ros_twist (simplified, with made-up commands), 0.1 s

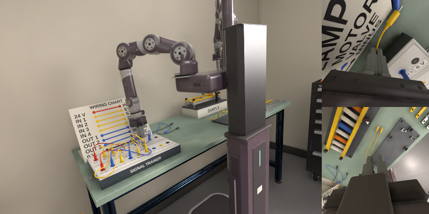R 300 -398 1179, 1 0 -100, -70 -71 0, 13. L 302 355 859, -12 -6 -99, -88 -45 14, 2. Base. Camera -580 773 1240, 82 -54 -22, -57 -82 -12

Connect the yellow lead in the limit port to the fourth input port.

right_twist: {linear: {x: 0.000, y: 0.000, z: 0.000}, angular: {x: 0.00, y: 0.00, z: 0.00}}
right_gripper: {position: 0.013}
left_twist: {linear: {x: -0.036, y: -0.002, z: 0.140}, angular: {x: 0.00, y: 0.00, z: 0.00}}
left_gripper: {position: 0.000}
cmd_vel: {linear: {x: 0.000, y: 0.000}, angular: {z: 0.00}}
